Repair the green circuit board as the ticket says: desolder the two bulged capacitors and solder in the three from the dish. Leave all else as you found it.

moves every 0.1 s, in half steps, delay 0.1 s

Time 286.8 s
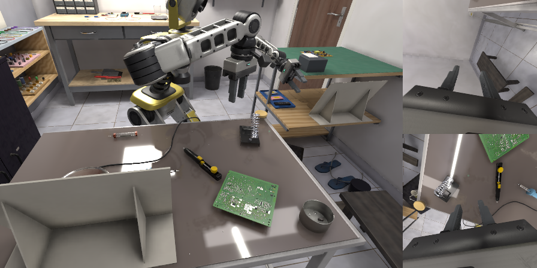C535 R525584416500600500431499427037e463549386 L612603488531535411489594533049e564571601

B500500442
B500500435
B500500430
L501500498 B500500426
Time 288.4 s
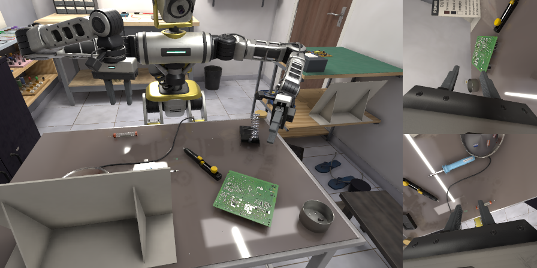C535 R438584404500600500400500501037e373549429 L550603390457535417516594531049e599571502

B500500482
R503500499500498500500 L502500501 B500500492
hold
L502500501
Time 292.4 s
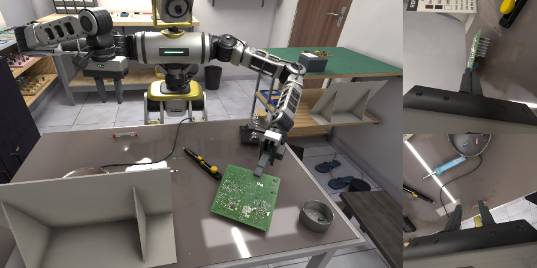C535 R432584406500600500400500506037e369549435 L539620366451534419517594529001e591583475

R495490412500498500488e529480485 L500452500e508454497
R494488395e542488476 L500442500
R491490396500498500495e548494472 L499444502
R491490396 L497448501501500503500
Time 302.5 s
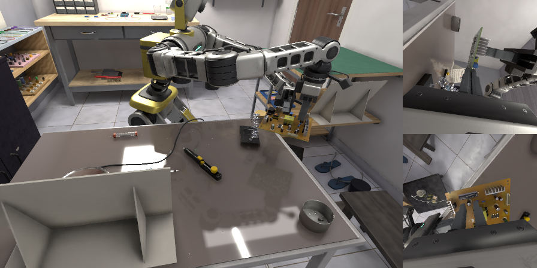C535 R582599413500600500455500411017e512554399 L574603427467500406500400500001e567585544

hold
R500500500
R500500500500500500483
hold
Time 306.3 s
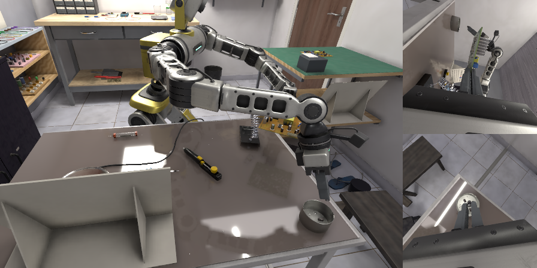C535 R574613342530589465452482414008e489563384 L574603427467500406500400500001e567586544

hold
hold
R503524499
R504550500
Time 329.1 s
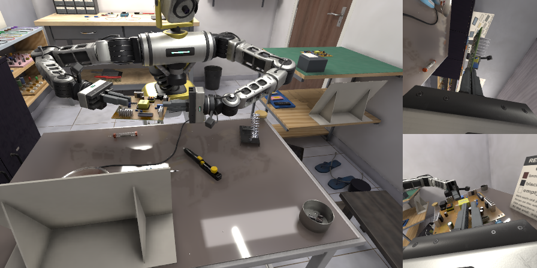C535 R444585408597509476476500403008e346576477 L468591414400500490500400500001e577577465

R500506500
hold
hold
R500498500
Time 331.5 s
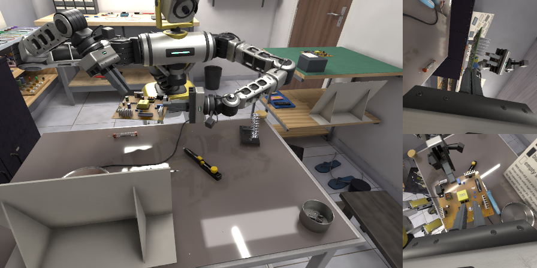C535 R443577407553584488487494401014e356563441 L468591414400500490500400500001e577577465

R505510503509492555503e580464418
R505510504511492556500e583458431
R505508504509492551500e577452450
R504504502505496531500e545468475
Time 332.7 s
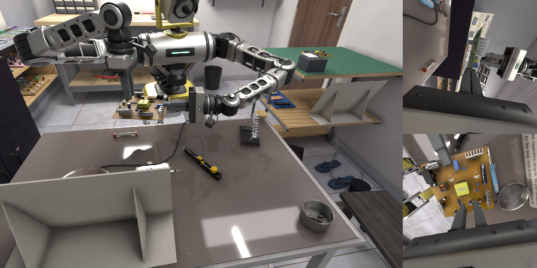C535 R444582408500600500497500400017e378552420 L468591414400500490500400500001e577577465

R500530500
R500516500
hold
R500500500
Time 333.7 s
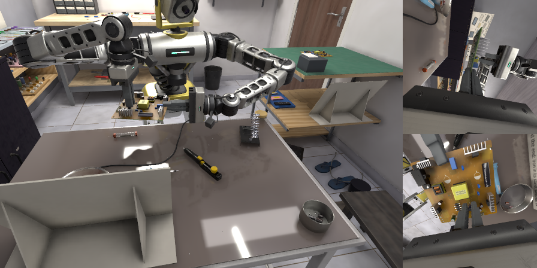C535 R444588408500600500497500400008e376553421 L468591414400500490500400500001e577577465

R500490500
R500488500
R502484501
R502470501
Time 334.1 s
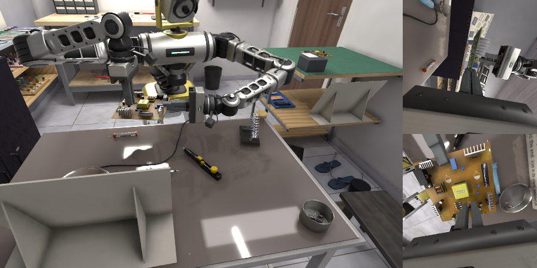C535 R444586408500600500497500400008e377553421 L468591414400500490500400500001e577577465

R507458503e511470501
R525466512e521462497
R545484521e535470487
R557496525e544478481
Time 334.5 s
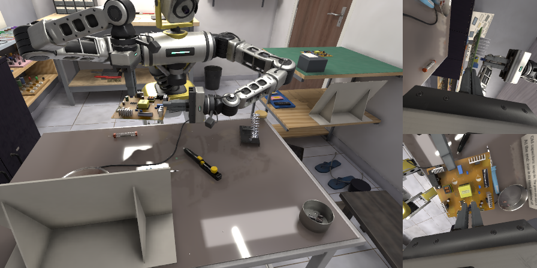C535 R448579409500600500497500400008e380547420 L468591414400500490500400500001e577577465

R558500527e549480481
R553506525e541486484
R542514520
R524526511
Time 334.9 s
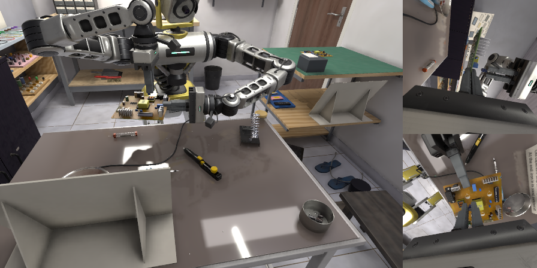C535 R460579415500600500497500400008e390543416 L468591414400500490500400500001e577577465

R507534503
R500524500
hold
hold
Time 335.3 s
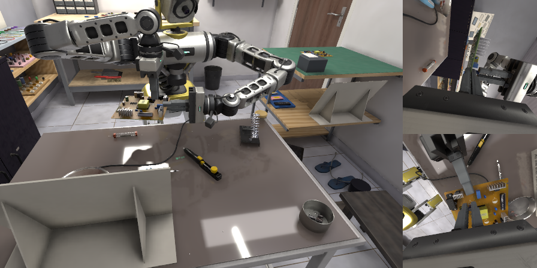C535 R462585416500600500497500400008e392544415 L468591414400500490500400500001e577577465

hold
R501506498
R501512498
R500512500
R500510500
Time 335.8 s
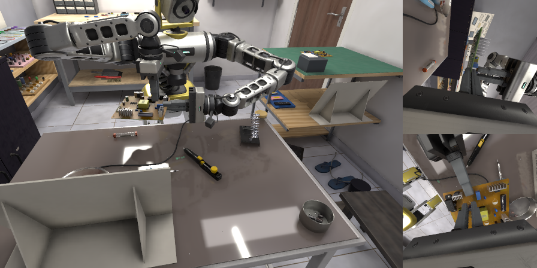C535 R462586415500600500497500400008e392545414 L468591414400500490500400500001e577577465

R500510500
R500510500
hold
R502504501
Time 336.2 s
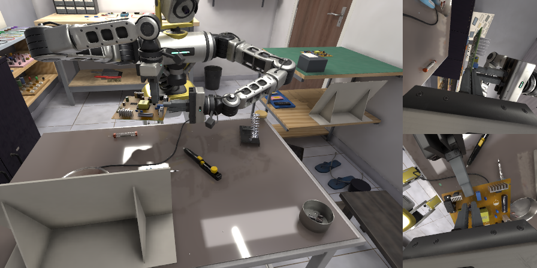C535 R462588415500600500497500400008e391546414 L468591414401500490500400500001e577577465

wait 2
R500500500
R500498500500500500510
R500498500500500500506
hold
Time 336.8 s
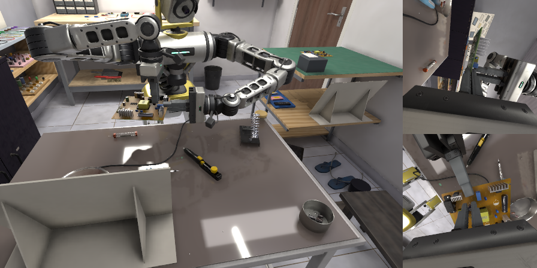C535 R462588415500600500497500400017e391546414 L468591414400500490500400500001e577577465

R502500501
R502498501
R500488500
R500476500
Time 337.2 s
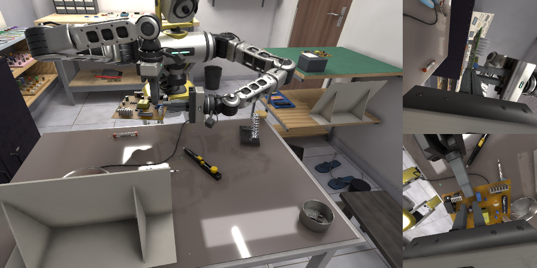C535 R463588415500600500497500400014e392546414 L468591414400500490500400500001e577577465

R500472500
R498470499
R486466487500494500500
R469464472500488500500
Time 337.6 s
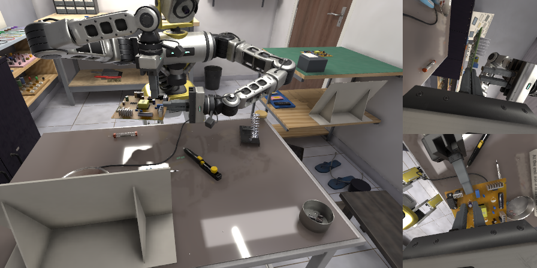C535 R462582415500600500497500400014e392544415 L468591414400500490500400500001e577577465

R444476450499480502500e456494523
R424492431498472504500e443502528
R415502423496468503500e444518525
R413508422496468503500e451516525
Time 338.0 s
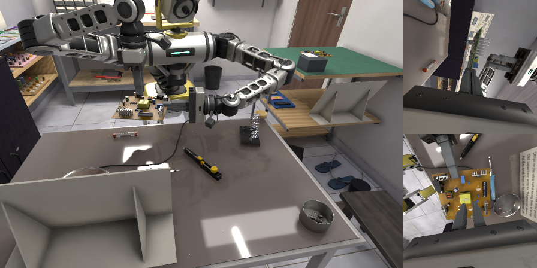C535 R451577405499600499512499401014e384543419 L468591414400500490500400500001e577577465

R417516423498468504500e458516524
R422522426498466504500e467520518
R428534428498466504500
R431546430498468504503
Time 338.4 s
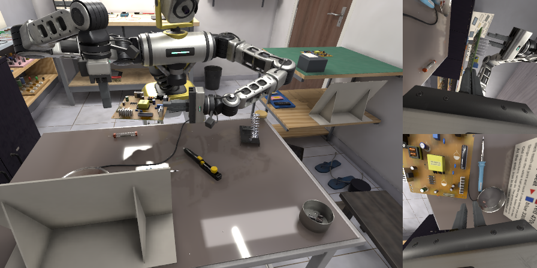C535 R432580388498600498536499407014e374548424 L468591414400500490500400500001e577577465

R437560433497468505500
R440568434496466505500
R445576439496466503500
R447584440498468504504
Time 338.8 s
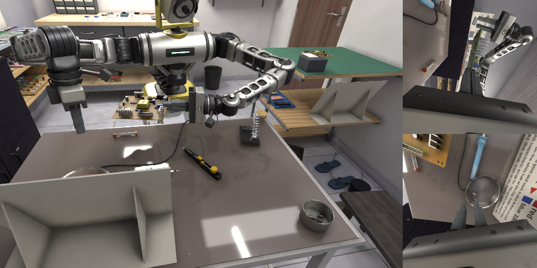C535 R418592374496600496558499419017e370554426 L468591414400500490500400500001e577577465

R448586440498468504500
R455584446498470504500
R470582464496480503500
R488572483e501512498
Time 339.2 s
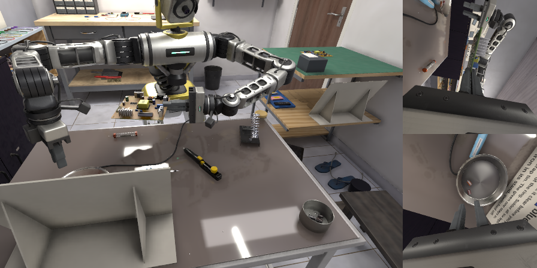C535 R406611361495600495576500435021e370560425 L468591414400500490500400500001e577577465

R498542495e501506498
R503512499500498500500
hold
hold
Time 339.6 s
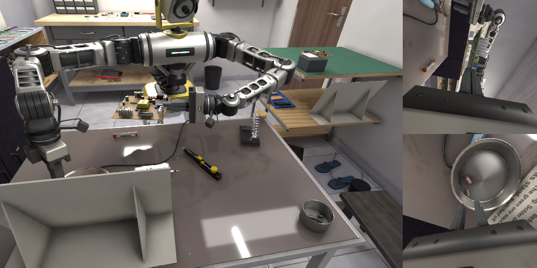C535 R404620359495600494578500438021e370562424 L468591414400500490500400500001e577577465

hold
hold
R515506511503486499500
R527512523506472496497
R529516527506466496500
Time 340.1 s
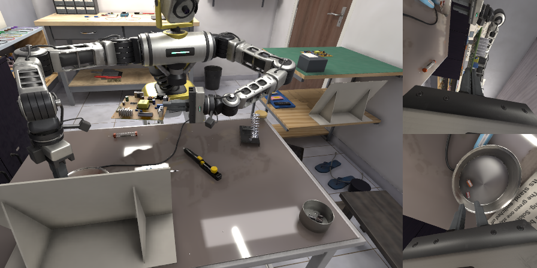C535 R406621361496600495583501444021e370563424 L468591414400500490500400500001e577577465

R530516525506468496497
R527518522506472496500
R520518518506478496500
R510520511504486497500
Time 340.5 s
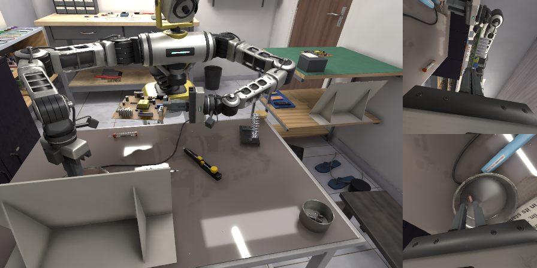C535 R412625366499600499594500465017e370564424 L468591414400500490500400500001e577577465

R505524504
R500526500
R500524500
R500514500
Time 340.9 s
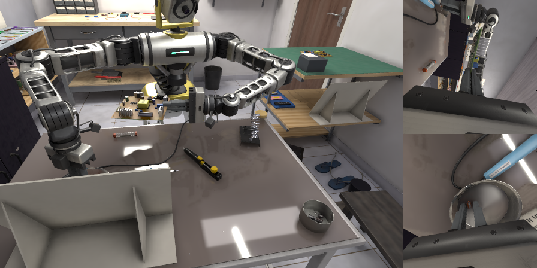C535 R413630367500600500595500469017e370565424 L468591414400500490500400500001e577577465

hold
hold
R500500500500500500483
hold
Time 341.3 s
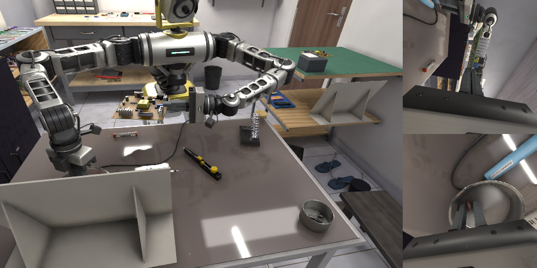C535 R413632367500600500595500469017e371566424 L468591414400500490500400500001e577577465

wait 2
R502498501
R504496500
R512494499
R517496497
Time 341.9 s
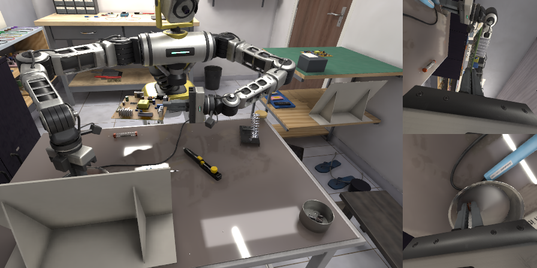C535 R414631367500600500595500469008e371566424 L468591414400500490500400500001e577577465

R521498499
R516502499
R512506499
hold
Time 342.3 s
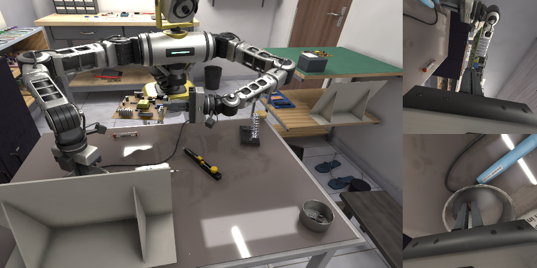C535 R418631366500600500595500469008e373566422 L468591414400500490500400500001e577577465

R500502500500500500510
R500500500500500500508
hold
hold
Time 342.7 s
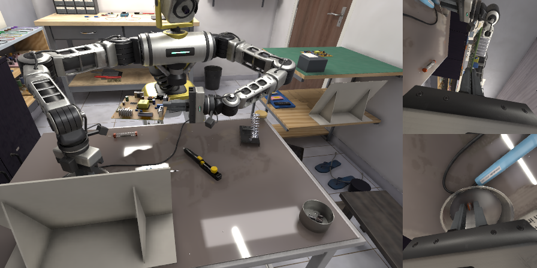C535 R418632366500600500595500469016e373566422 L468591414400500490500400500001e577577465

R500496500
R498478499
R496460498498502499500
R486462493497512501500
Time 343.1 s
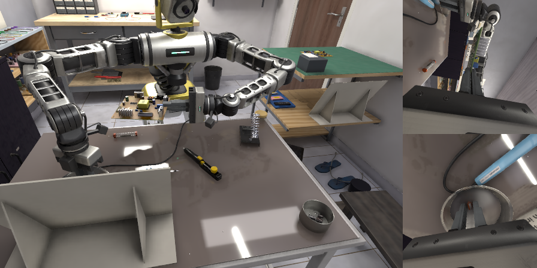C535 R418630366500600500595500469016e373565422 L468591414400500490500400500001e577577465

R473472487496520503503
R462480482494528504500e492486507
R457484478492532503500
R454486476492534503500
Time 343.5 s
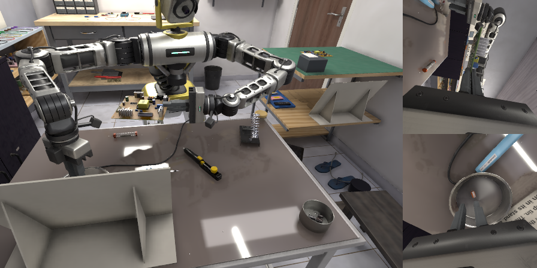C535 R413623363498600497590500455019e371563423 L468591414400500490500400500001e577577465

R457488478494532504500
R475492486496518503500
R491496496499506502503
hold
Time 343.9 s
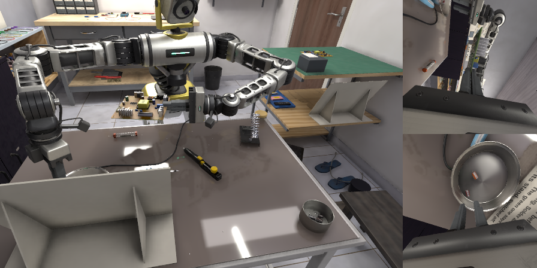C535 R404620359495600493578500438019e370562425 L468591414400500490500400500001e577577465

hold
hold
hold
R515516516500498500493
R526530530500498500491
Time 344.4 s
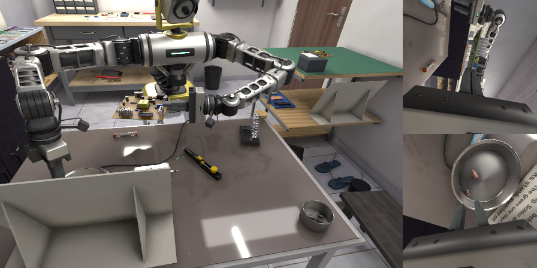C535 R405620360495600493578500437022e370562425 L468591414400500490500400500001e577577465

R520532527
R512526517
R506524507
R501522503
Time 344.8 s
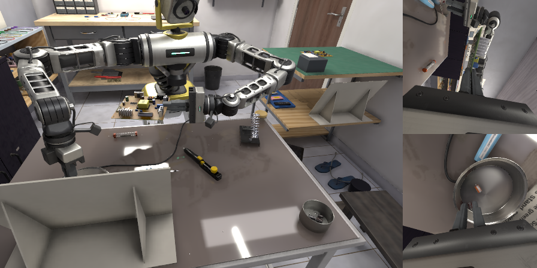C535 R409627364494600493578500438013e369564426 L468591414400500490500400500001e577577465

R500520500
R500518500
R500512500
hold
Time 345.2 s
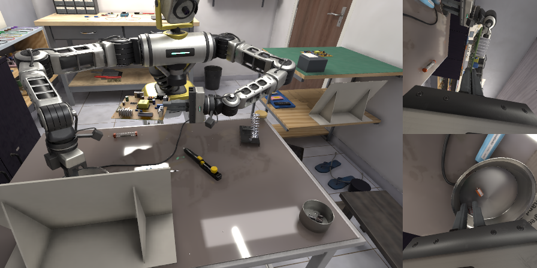C535 R409631365495600493578500438013e369565426 L468591414400500490500400500001e577577465

hold
R500500500500500500487
hold
hold
hold
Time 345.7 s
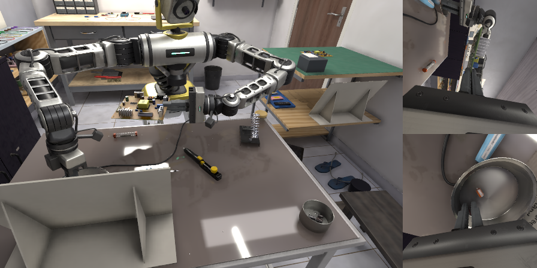C535 R409632365495600493578500438008e369565425 L468591414400500490500400500001e577577465

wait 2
R500470500
R502438501
R503426504499504493500
R506428507500510487500
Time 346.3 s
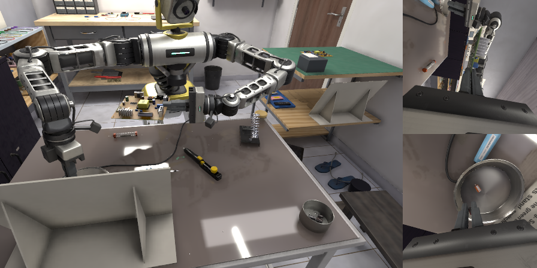C535 R409623365495600493578499438008e368564426 L468591414400500490500400500001e577577465

R510428511499518473500
R517428515500524462500
R518430517500530453500
R521430521500532449500
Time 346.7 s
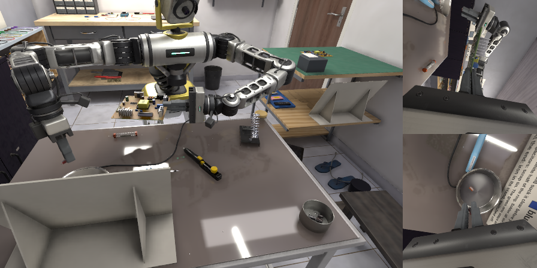C535 R412607367517598491565482427008e364562431 L468591414400500490500400500001e577577465

R524434529502532448500
R528440535507530448500
R531448543511528448500
R532454550514524447500
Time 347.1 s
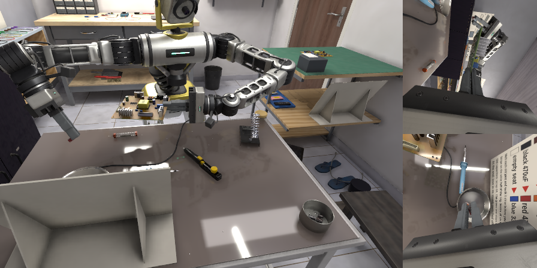C535 R417593374551585485534464413008e356564442 L468591414400500490500400500001e577577465

R535460558517522446500
R536466563519520445500
R536468565522520444500
R534466564522520444500e481524579
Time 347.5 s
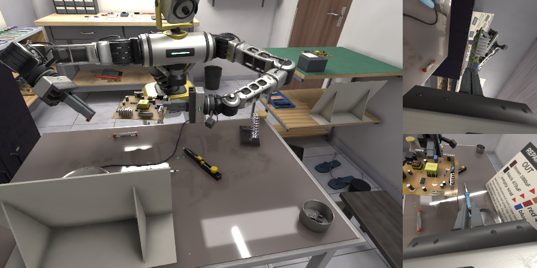C535 R425584387578559482504467406008e349568456 L468591414400500490500400500001e577577465

R534466564520520443500e485528579
R534468564520518443500e491534580
R531476565524512445500
R533482562522506448500
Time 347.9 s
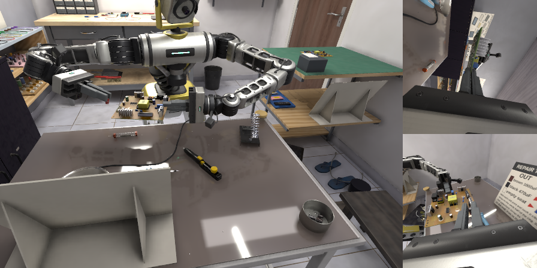C535 R433577401594525476479487403008e346574474 L468591414400500490500400500001e577577465

R538498538514502469500
R541508512
R535518501
R524522500500500500500
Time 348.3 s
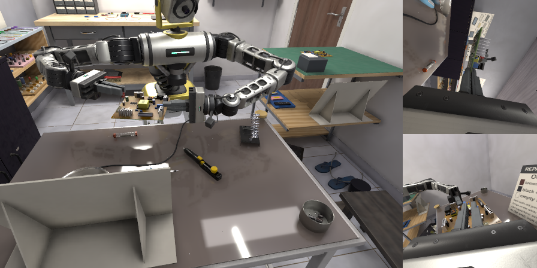C535 R441577408597508476476500403008e346578480 L468591414400500490500400500001e577577465

R513526501
R504528500
R498518499
R498506499
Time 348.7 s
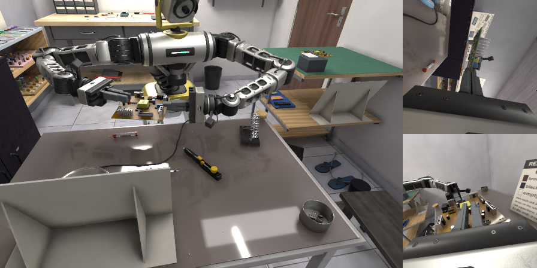C535 R444582408597508476476500403008e346578478 L468591414400500490500400500001e577577465

hold
hold
R501504498
R501508498
R501510498
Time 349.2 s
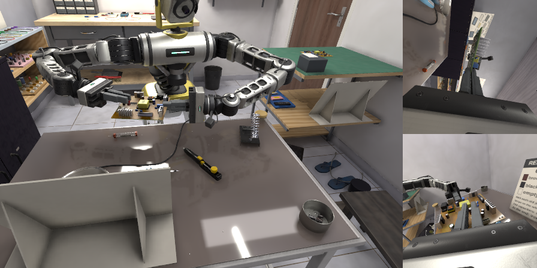C535 R444583408597508476476500403008e346578478 L468591414400500490500400500001e577577465

R500510500
R500510500
R500510500
hold
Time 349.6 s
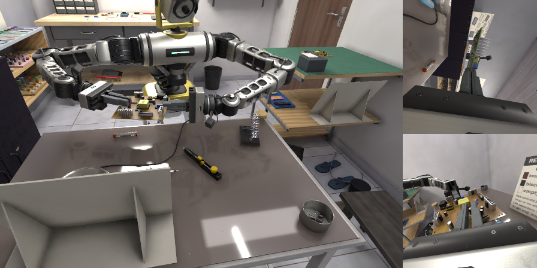C535 R444585408597508476476500403008e346578478 L468591414400500490500400500001e577577465

hold
hold
R500498500
R500496500500500500510
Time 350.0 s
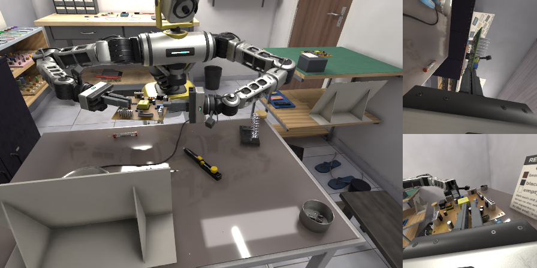C535 R444586408597508476476500403008e346578478 L468591414400500490500400500001e577577465

R500496500500500500506
hold
hold
R500498500
R497488501
